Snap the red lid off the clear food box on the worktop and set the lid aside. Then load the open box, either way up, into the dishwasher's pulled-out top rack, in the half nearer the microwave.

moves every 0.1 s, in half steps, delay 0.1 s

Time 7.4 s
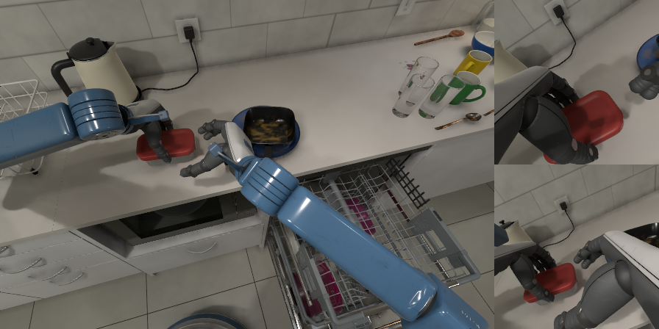C555 R465628349421557522526500596111t522500677i533633678m509632678r486557594l469555584e589614234 L437642368516599503512501401091t523494677i529382678m505382678r482383672l461384655e324603304

Rt500503500i500496500 L503494456500540498500t498451493
R500502498t500503500 L505498456500540498500
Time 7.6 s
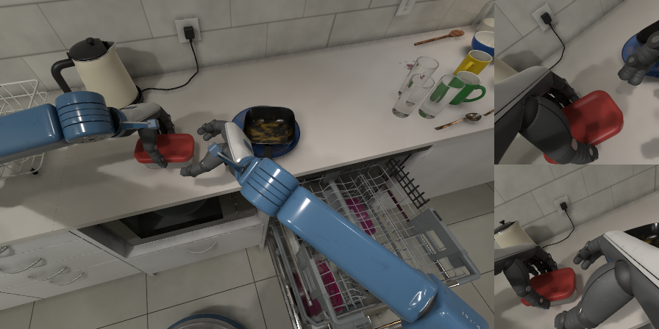C555 R465628348421557522526500596107t522502677i533630678m509630678r486557594l469555584e589614234 L437642363517599500498501400091t523494677i529382678m505382678r482383672l461384655e319597303

R492528500t500502500i500498500m500498500 L505502456500538498500
R484556499t500511501i500494501m500494500r500501497l501501498e479528496 L504506460500534498500
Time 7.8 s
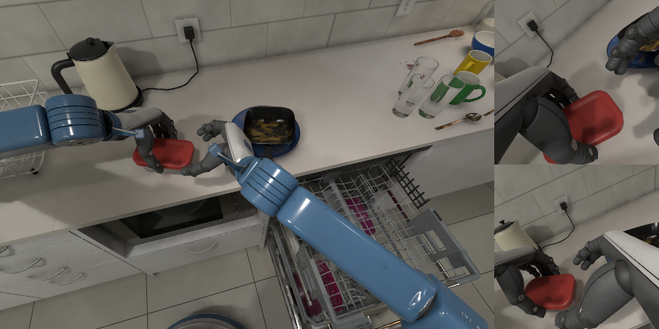C555 R465628349421557522526500596103t522503677i533628678m509628678r486557594l469555584e589614234 L438642359516599498484501401091t523494677i529382678m505382678r482382672l461384655e314590301

R477574499t499501500i501500500m501500500r500501500l501500500e472538492 L503504475500522498500
R475574499i500501500m500502500r500500501e467542491
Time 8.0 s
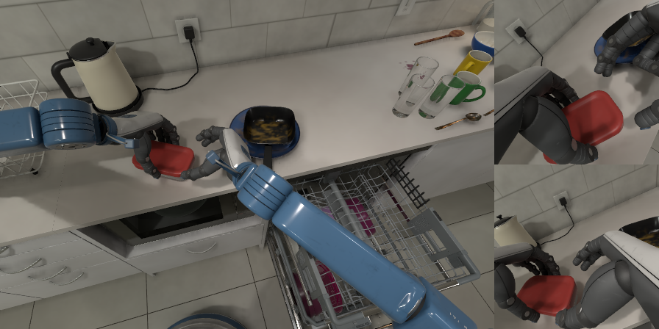C555 R463636349421558521526500597095t522508677i533625679m509625678r486557592l470556583e587617233 L438643355516599496472501404091t522494677i529382678m505382678r482382672l461384655e311583300

R478564501e466538493
R478548501m500501500l500500501e469532498
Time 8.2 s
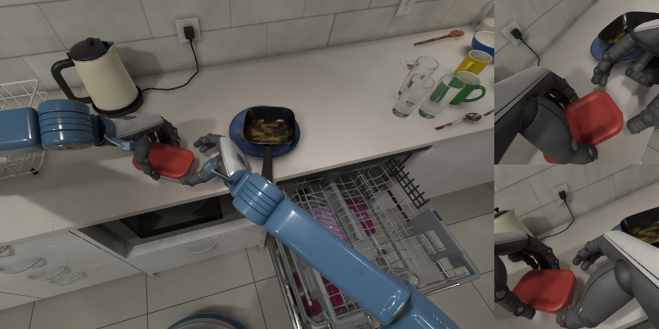C555 R460644349421558521526500597100t521506677i534627678m509628678r486557594l470555584e584621232 L438643355516599496471501404091t522494677i529382678m505382678r482382672l461384655e310581300

R476530501i500501500e472522504
R478518503e475516507 L499496496t497451493m501514498l501502500
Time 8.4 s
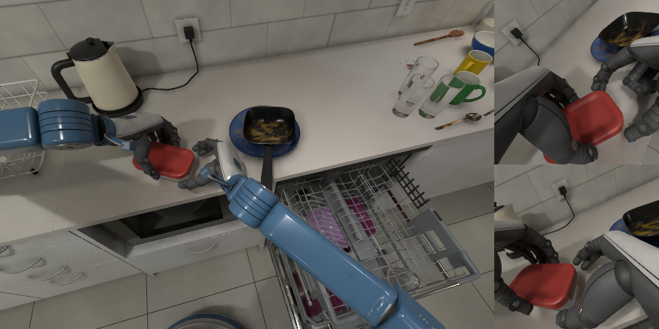C555 R458648350421557521526500597101t521505677i533627678m509628678r486557594l470555585e581624231 L438643355517599495471500404091t522494677i529382678m505382678r482382672l461384655e310581300

R486506501e483508508
Re493502506
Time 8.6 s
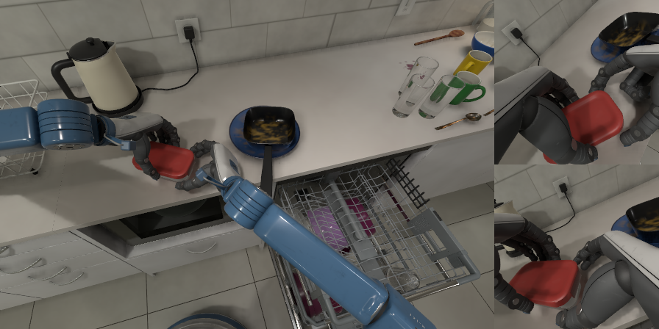C555 R455650350421557521526500597101t521505677i534628678m509628678r486557594l470556585e579626232 L438643355517598495471501404091t522494677i529382678m506382678r482382672l461384655e309581300

hold
hold
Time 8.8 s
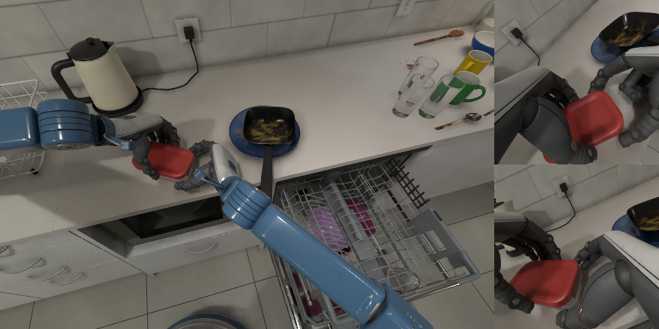C555 R455650350421557522526500596102t521505677i534628678m509628678r486557594l470556585e578627232 L438643355517598495471501404091t521494677i530382678m506382678r482382672l461383655e309581300

hold
R490498500500502500500i500499500m500498500
R478500503500504500500t500503500i500496500m500495500
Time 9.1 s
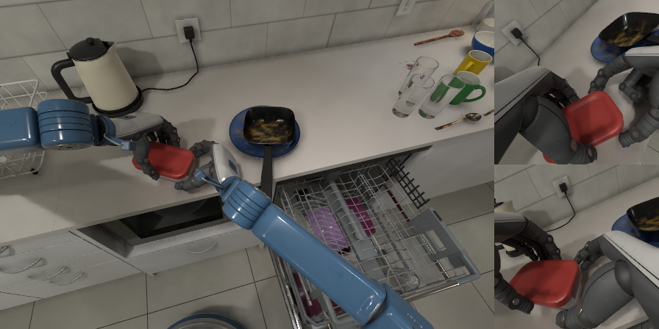C555 R455650350421558522527500596102t521505677i534628678m509628678r486557594l470556585e578627232 L438643355517598495471501404091t521494677i530382678m506382678r482382672l461383655e309581300

R474502501502504500500
R478502501502504500500i500496500m500495500
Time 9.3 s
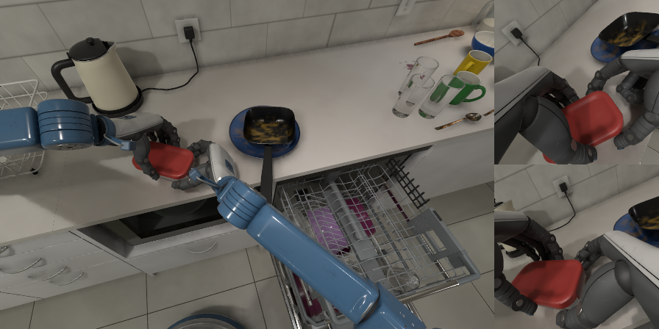C555 R452651351421558523528500596098t521506677i534626678m509625678r486557594l470556585e576628233 L438643355517598495471501404091t521494677i530382678m506382678r482382672l461383655e309581300

R487500499t500503500i500496500m500495500
Ri500496500m500495500
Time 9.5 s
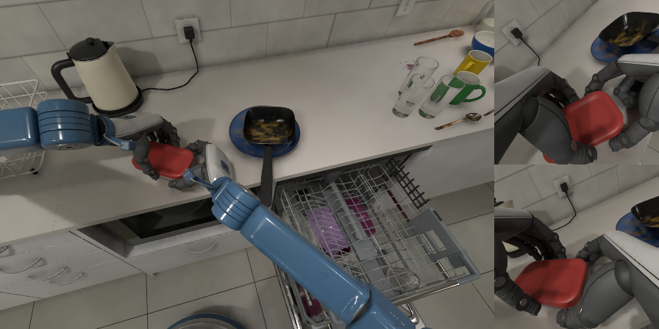C555 R450651351422557524529500596094t521508677i534624678m509622678r486557594l470556585e573630233 L438643355517598495471501404091t521494677i530382678m506382678r482382672l461383655e309581300

Rt500503500i500496500m500495500
Rt500503500i500496500m500495500
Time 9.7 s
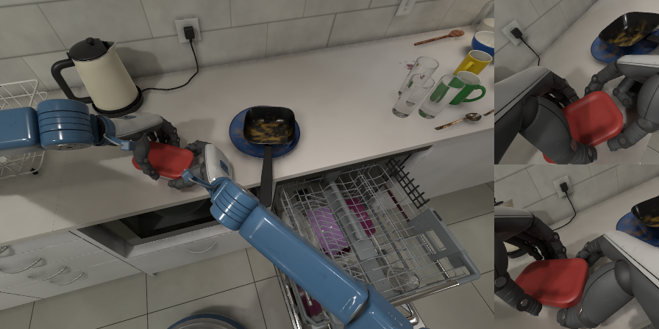C555 R450651351422558524529500596089t521509677i533621678m509619678r486557594l470556585e572631233 L438643355517598495471501404091t521494677i530382678m506382678r482382672l461383655e309581300

Rt500503500i500495500m500495500 Lt500451494
Rt500503500i500495500m500495500
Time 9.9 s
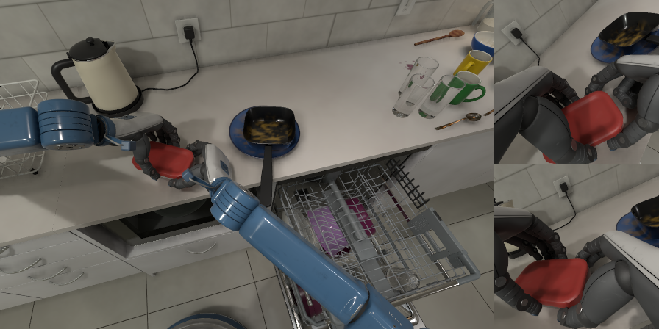C555 R450651351422557524529500596085t521511677i533619678m509616678r486557594l470556585e572631233 L438643355517598495471501404091t521494677i530382678m506382678r482382672l461383655e309581300

Rt500503500i500495500m500495500
Rt500504500i500495500m500495500
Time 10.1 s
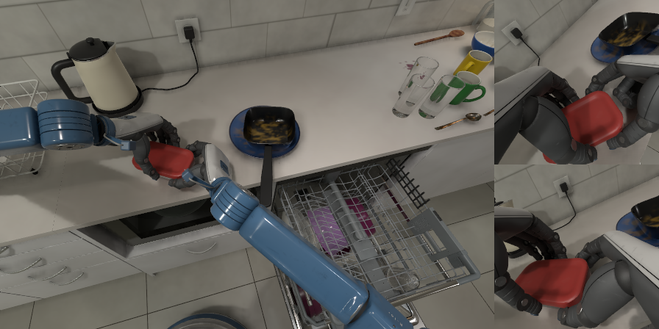C555 R450651351422557524529500596080t521512677i533615678m509613678r486557594l470556585e572631233 L438643355517598495471501404091t521494677i530382678m506382678r482382672l461383655e309581300

Rt500499500i500495500m500495500
Ri500495500m500495500
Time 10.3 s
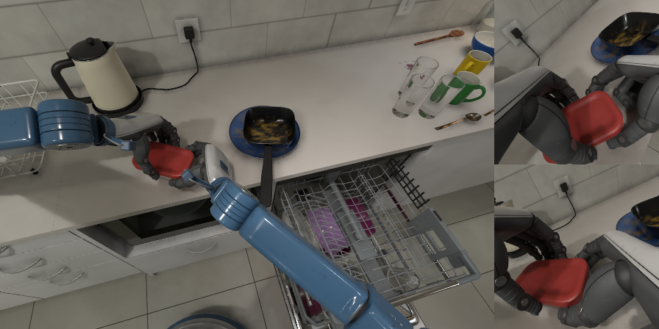C555 R450651351422557524529500596076t521513677i533612678m509610678r486557594l470556585e572631233 L438643355517598496471501404091t521494677i530382678m506382678r482382672l461383655e309581300

Ri500495500m500499500
Rt501518499i500493499m500493498r500500498l500500498
Rt502537495i499486498m500486496r500500496l501500496
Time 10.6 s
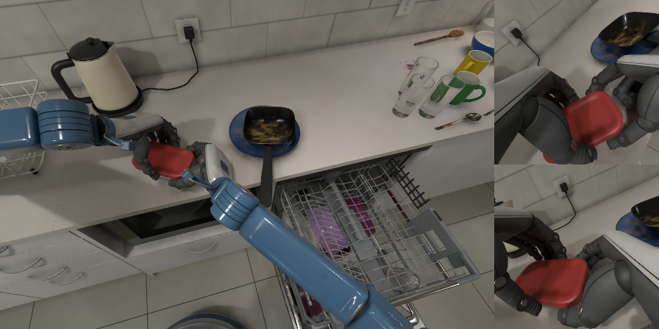C555 R450651351422557524529500596075t521511677i533609678m509608678r486557594l470556585e572631233 L438643354517598495471500404091t521494677i530382678m506382678r483382672l461383655e309581300

Rt504551489i498479495m499479493r500500496
Rr500500496l501501496
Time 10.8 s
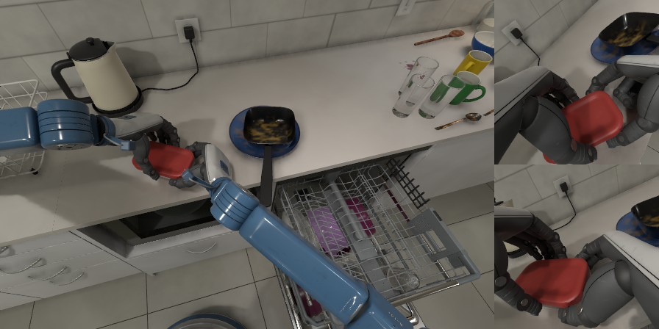C555 R450651351422557524529500596071t521515677i534609678m509607678r486557591l470556582e572631233 L438643355517598496471501404091t521494677i530382678m506382678r483382672l461383655e309581300

Rt504551488i498475495m499475492r500500496l501501496
Rr500500496 L499494496
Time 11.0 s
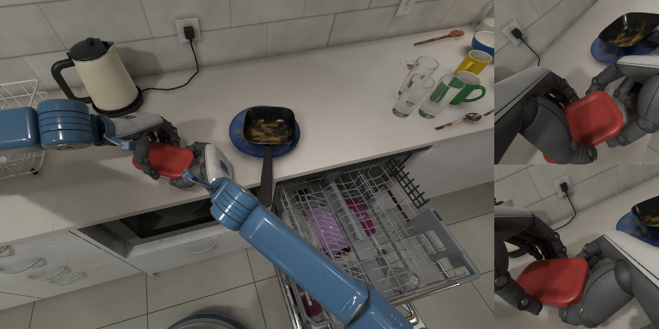C555 R450651351422557524529500596070t521516677i533609678m509607677r486557589l470556580e572631233 L438643355517598496471501404091t521494677i530382678m506382678r483382672l461383655e309581300

Rr500501496l501501497 L499490496
Rt504550488r500501496l500501497 L501484496
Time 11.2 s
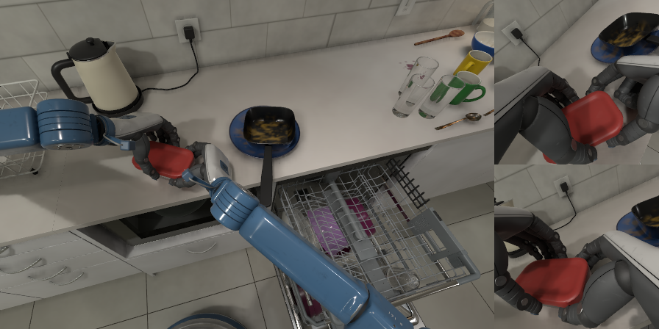C555 R450651351422557524529500596070t521516677i534608678m509607677r486557587l470557578e572631233 L438643355517598496471501404091t521494677i530382678m506382678r483382672l461383655e309580300

L502480498
Rr499501496l500501497 L502476498t501451493l499503501
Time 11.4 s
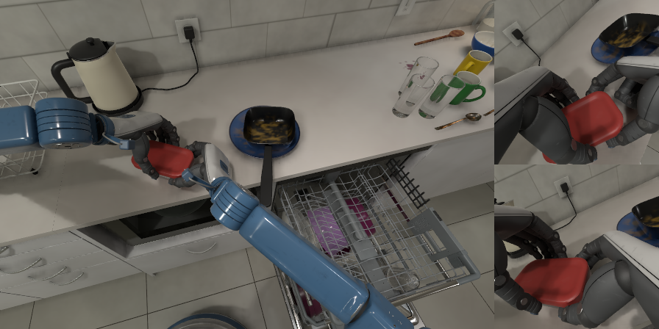C555 R450650351421557524529500596070t522516677i534608678m509607677r486557584l470558576e572631233 L438642354517599496471501404091t521494677i530382678m506382678r483382672l461383655e309580300

L500474498
L500472498
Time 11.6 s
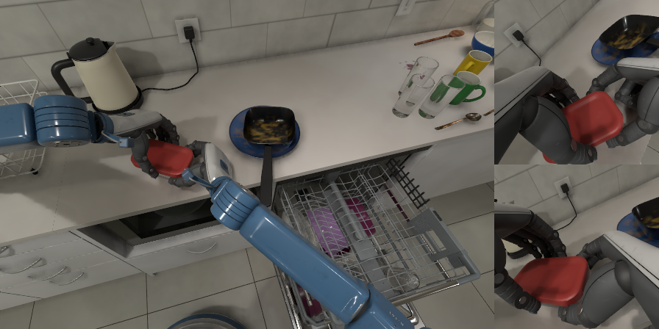C555 R450651351422557524529500596070t522516677i534608678m509607677r486558582l470558574e572630233 L439640355517599496471501404091t521494677i530382678m506382678r483382672l461383655e309580300

R500496498m499475493r500502498l500501498 L499478496
L499484496
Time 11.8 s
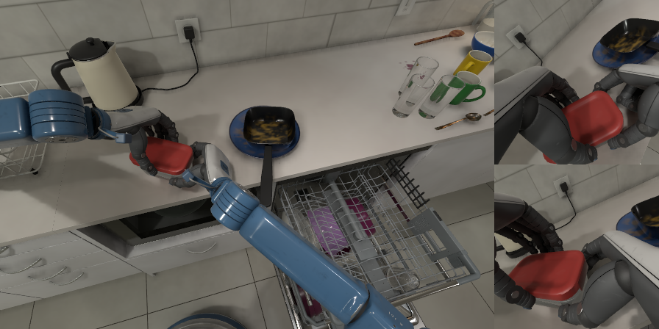C555 R450651351422557524529500596070t522516677i534608678m509607677r486558581l469558573e572631233 L438637355517598496471501404091t522494677i530382678m506382678r483382672l460384655e309578301

hold
Rr499502499 L502496498l501502500
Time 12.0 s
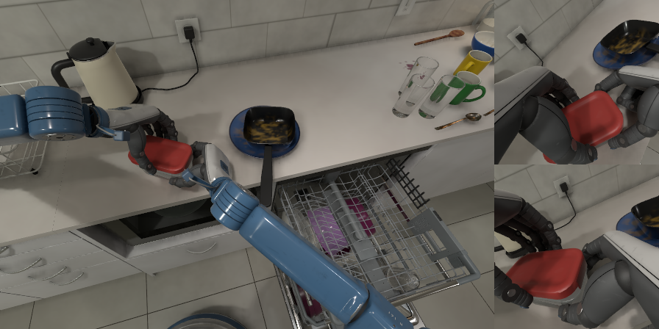C555 R450651352422558524529500596070t522516677i534608678m509607678r486560580l469559572e572631233 L438636355517598496471501404091t522494677i530382678m506382678r483382672l460384655e309577301

hold
hold
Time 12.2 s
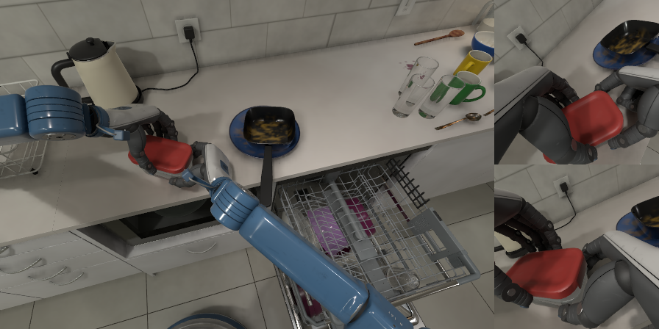C555 R450651352422558524529500596070t522516677i534608678m509607678r486560579l469559572e572631233 L438636355517598495471501404091t522494677i530382678m506382678r483382672l460384655e309577301

hold
Rt502547490i497476496m499477493 L501476512t500454495i500524497m501513498
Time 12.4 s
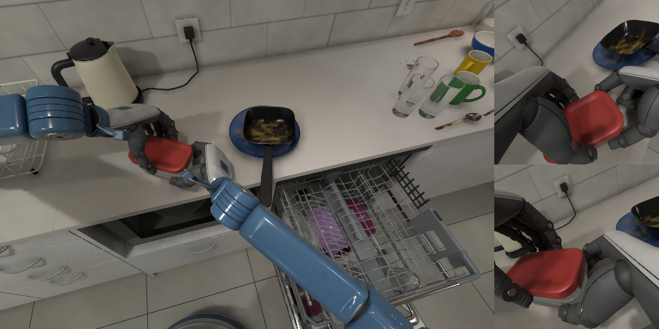C555 R450651352422558524529500596070t522516677i534608678m509607678r485561579l469559572e572631233 L438636355517598495471500404091t522494677i530382678m506382678r483382672l461383655e309577301

Rt501539493i498480497m500480495 L501458535t499462497i500520498m501511498r500506500
Rt501534494i498483497m500483495 L504456567t498468498i500517498m500509498r500505500l500501500
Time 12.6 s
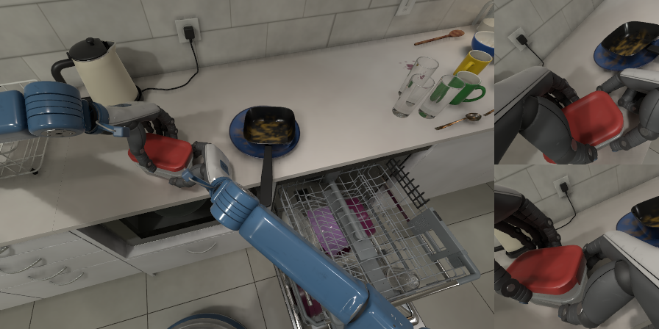C555 R450651351422558524529500596070t521516677i533608678m509607678r485561579l469559572e572631233 L438633357517598496471501404091t522494677i530382678m506382678r483382672l461384655e309577301

R502492498t502530495i499485497m500484496 L504470589t498471499i499515499m500508499r500504500
R505468497t502528496i499486497m499485496 L505486603t498474499i499514499m500507499
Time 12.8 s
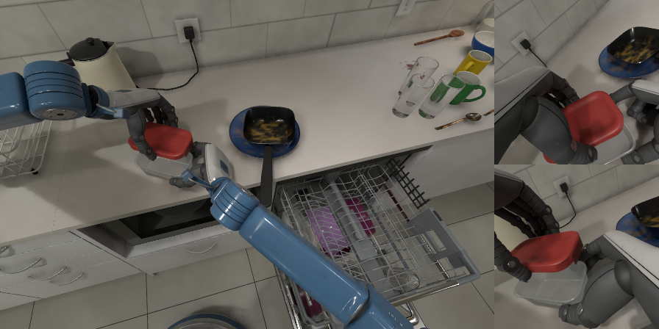C555 R450651351422558524529500596070t521516677i534608678m509607678r485561579l469559572e572631233 L439629365516599495471500404091t521495677i530382678m506382678r482382673l461383655e311578303

R511436496t501526497i499487498m499486497 L503502604t498476499i500513499l501501500
R525412491500502500500t501525498i499488499 L504528595t499477499i500512499m500506499r500503500
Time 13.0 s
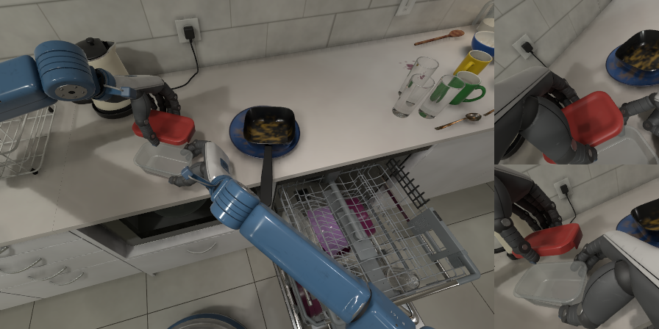C555 R451647351422557524530500596071t521516676i534608678m509607678r485561579l469559572e573630233 L439629376516598494470499404092t521495677i529382678m506382678r482382673l461383655e315584306

R536404486500504500500t502524498m500487497 L502552579t499478499i500511499
R551410481500506500500i499489498m500488497 L503574551t499478500l500501500
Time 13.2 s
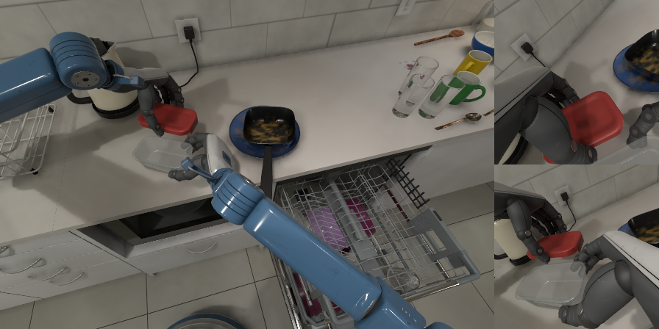C555 R454638351422558526531500595071t520515677i534608678m509606678r485561579l469559572e575627235 L440632386516598494470499405092t521495677i530382678m506382678r482382673l461383655e320589309

R565422478498508500500t502524498i499490498m500489497 L500582527t499479500
R581438477498510498500t502523498 L499576506i500510499m501505499
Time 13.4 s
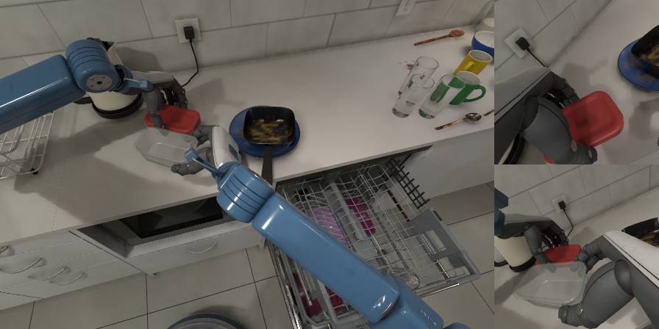C555 R459629349423558528534500594071t521515677i534608678m509606678r485561579l469559572e580623235 L440640391517598494470499405092t521496677i530382678m506382678r482382673l461383655e323594310

R588454473500510498500 L500556498i500510500
R592470472500510500500 L499540494
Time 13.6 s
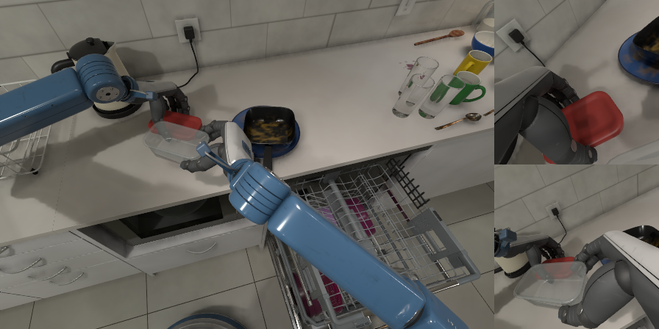C555 R468623347425559531538500593071t521515677i534608678m509606678r485561579l469559572e585620232 L440648392517598494470499404092t521496677i530382678m506382678r482382673l461383655e324598309

R587480476498508500500 L499528496
R556490484498504500500 L499514496
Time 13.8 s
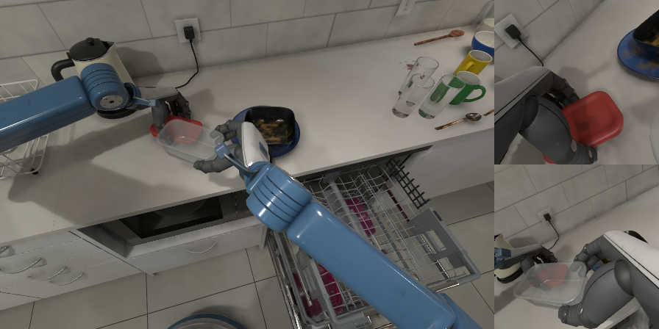C555 R478621344426559534542500591071t521514677i534608678m509606678r485561579l469559572e591618227 L440652392517598495471500404092t521496677i530382678m506382678r482382673l461383655e324599307

hold
R502500498500500500500
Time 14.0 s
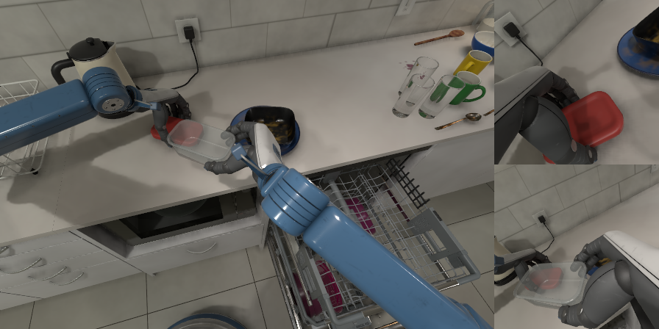C555 R483620343427559534543501590071t521514677i534608678m509606678r485561579l469559572e596616223 L440653392517598495471500404092t521496677i530382678m506382678r482382673l461383655e324600307

hold
L500498498t500480500l500502500
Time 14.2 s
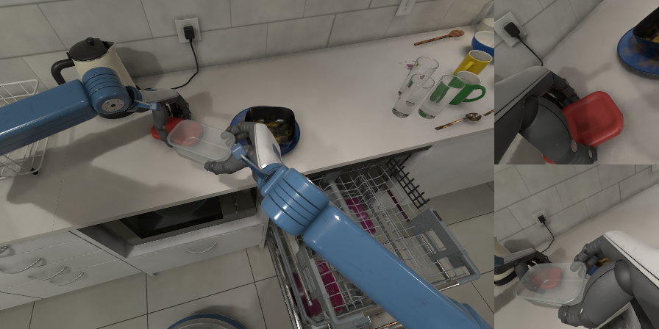C555 R482620343427559534543501590071t521514677i534608678m509606678r485561579l469559572e596616223 L440653392517598495471501404092t521496677i530382678m507382678r482382673l461383655e324600307

hold
Ri499491499
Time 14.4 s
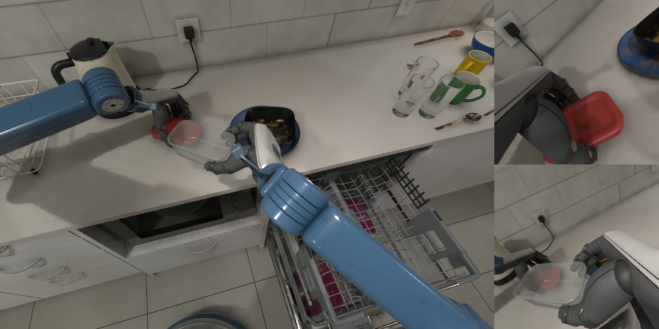C555 R482620343427559534543501590071t521514677i534608678m509606678r485561579l469559572e596616223 L440653392517598496471501404092t521496677i530382678m507382678r482382673l461384655e324600307

Ll500501500
R501496496
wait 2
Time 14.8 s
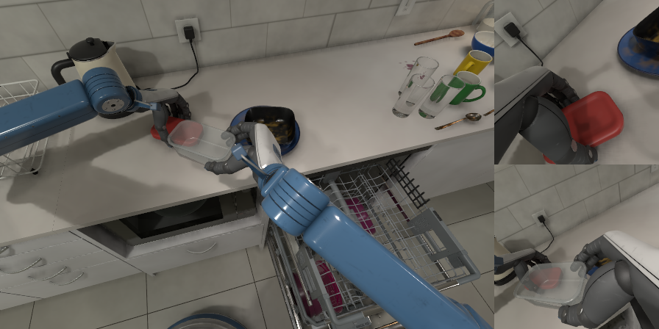C555 R483620343427559534543501590071t521515677i534608678m509606678r485561579l469559572e596616223 L440653392517598496471501404092t521496677i530382678m506382678r482382673l461384655e324600307

hold
R542498487500504500500 Lt500490501i500505500m500502500r500501500l501500500
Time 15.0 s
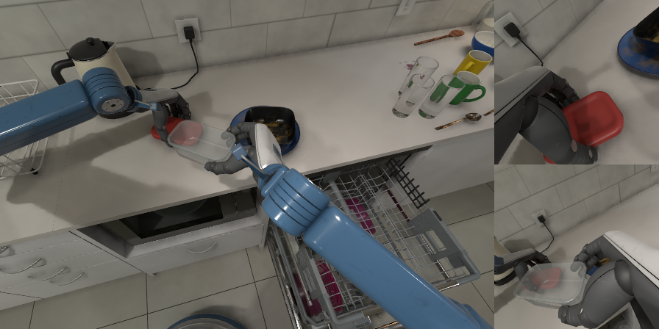C555 R483620343427559534543501590071t521515677i534608678m509606678r485561579l469559572e596616223 L440653392517598496471501404092t521496677i530382678m507382678r482382673l461384655e324600307

R585498476500510500500 Lt500499500i500501500m500501500r500501500l500501500
R612498468500512500500 Lt500501500i500499500m500499500r500499500l500499500
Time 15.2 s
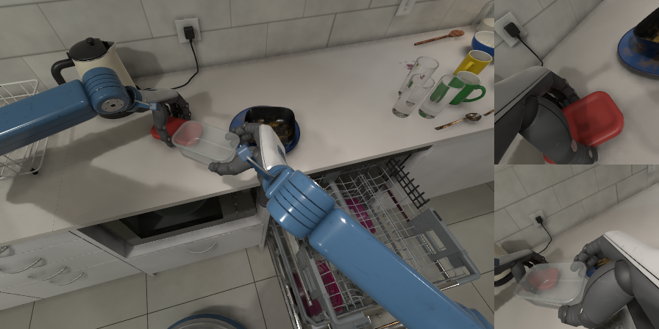C555 R488620342428559536545501589071t521515677i534608678m509606678r485561579l469559572e597615221 L440653392517598496471501404093t521496677i530382678m507382678r482382673l461383655e324600307

R611500466500512498500e554468425
R612502468498514498500 L502498498t499500500i500498500m500498500r500498500l500498500
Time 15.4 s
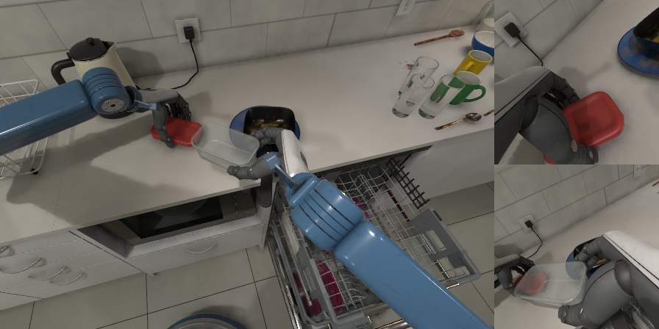C555 R500620339430559539549500587071t521515677i534608678m509606678r485561579l469559572e603613212 L440653392517598496471501404095t522498676i530381678m506381678r482382673l461383655e324600307

R610502471498514498500 Lm500498500r500498500l500498500
R610502471500512498500 L500498498t500504500i500494500m500494500r500494500l500495500
